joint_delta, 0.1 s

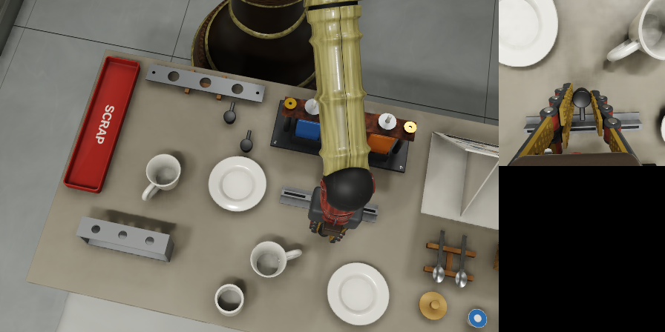R joints -42 65 11 46 0 58 20, 630 546 47, 0 0 -100, 38 -93 0, 26. Torso joints 255. Camera 964 582 1221, -29 -19 -94, -57 82 0

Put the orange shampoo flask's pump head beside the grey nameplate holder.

R499508505499500485500495
